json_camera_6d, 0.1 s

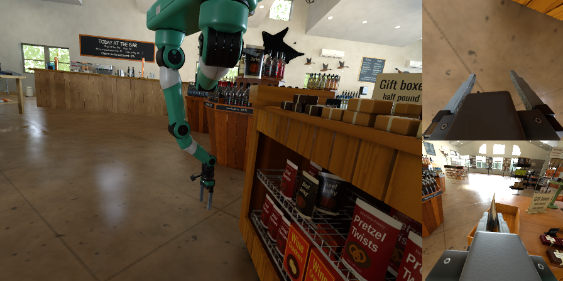R 203 -414 1097, 92 18 36, 31 26 -92, 20. L -32 335 1215, -9 97 22, 49 23 -84, 80. Base. Camera 896, 9 -97 -22
{"right": {"position": [0.203, -0.414, 1.097], "rotation": [0.256, -0.950, -0.180, 0.310, 0.257, -0.915], "gripper": 0.020}, "left": {"position": [-0.032, 0.335, 1.215], "rotation": [0.867, -0.035, 0.498, 0.491, 0.233, -0.839], "gripper": 0.080}, "base": [0.000, 0.000, 0.000]}

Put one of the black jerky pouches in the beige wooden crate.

{"right": {"position": [0.223, -0.414, 1.077], "rotation": [0.282, -0.944, -0.171, 0.211, 0.235, -0.949], "gripper": 0.017}, "left": {"position": [-0.032, 0.335, 1.216], "rotation": [0.867, -0.035, 0.498, 0.491, 0.232, -0.839], "gripper": 0.080}, "base": [0.000, 0.000, 0.000]}
